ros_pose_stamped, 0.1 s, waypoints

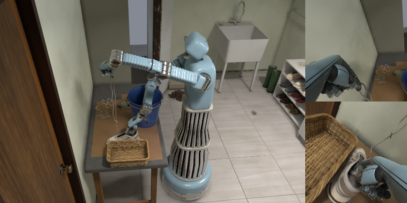R 496 139 91, -35 1 -94, 94 -5 -35, 0, tips 34 119 86, 32 167 127, 6 63 69, -9 58 63, -21 58 57. L 632 148 616, -24 -4 -97, -66 74 14, 0, tips 16 -85 124, 18 -93 128, 6 -70 80, -10 -65 57, -22 -62 51. Camera 526 1556 1477, -9 -79 -61, -99 10 1
right_pose: {position: {x: 0.4959, y: 0.1390, z: 0.0912}, orientation: {x: -0.715, y: -0.677, z: 0.126, w: 0.124}}
right_gripper: {position: 0.0000}
right_thumb: {thumb_x: 0.0344, thumb_y: 0.1190, thumb_z: 0.0861}
right_index: {index_x: 0.0318, index_y: 0.1667, index_z: 0.1274}
right_middle: {middle_x: 0.0061, middle_y: 0.0628, middle_z: 0.0685}
right_ring: {ring_x: -0.0090, ring_y: 0.0584, ring_z: 0.0630}
right_little: {little_x: -0.0215, little_y: 0.0576, little_z: 0.0570}
left_pose: {position: {x: 0.6318, y: 0.1482, z: 0.6156}, orientation: {x: 0.363, y: -0.923, z: -0.027, w: 0.122}}
left_gripper: {position: 0.0000}
left_thumb: {thumb_x: 0.0163, thumb_y: -0.0847, thumb_z: 0.1245}
left_index: {index_x: 0.0184, index_y: -0.0932, index_z: 0.1283}
left_middle: {middle_x: 0.0063, middle_y: -0.0702, middle_z: 0.0802}
left_ring: {ring_x: -0.0100, ring_y: -0.0650, ring_z: 0.0574}
left_little: {little_x: -0.0220, little_y: -0.0624, little_z: 0.0507}

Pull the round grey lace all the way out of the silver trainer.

right_pose: {position: {x: 0.4950, y: 0.1383, z: 0.0869}, orientation: {x: -0.713, y: -0.675, z: 0.137, w: 0.131}}
right_thumb: {thumb_x: 0.0348, thumb_y: 0.1193, thumb_z: 0.0865}
right_index: {index_x: 0.0326, index_y: 0.1667, index_z: 0.1265}
right_middle: {middle_x: 0.0061, middle_y: 0.0629, middle_z: 0.0685}
right_ring: {ring_x: -0.0092, ring_y: 0.0583, ring_z: 0.0633}
right_little: {little_x: -0.0211, little_y: 0.0576, little_z: 0.0568}
left_pose: {position: {x: 0.6336, y: 0.1490, z: 0.6140}, orientation: {x: 0.363, y: -0.924, z: -0.019, w: 0.122}}
left_gripper: {position: 0.0007}
left_thumb: {thumb_x: 0.0186, thumb_y: -0.1045, thumb_z: 0.1147}
left_index: {index_x: 0.0224, index_y: -0.0713, index_z: 0.1186}
left_middle: {middle_x: 0.0068, middle_y: -0.0696, middle_z: 0.0765}
left_ring: {ring_x: -0.0104, ring_y: -0.0654, ring_z: 0.0573}
left_little: {little_x: -0.0208, little_y: -0.0621, little_z: 0.0512}
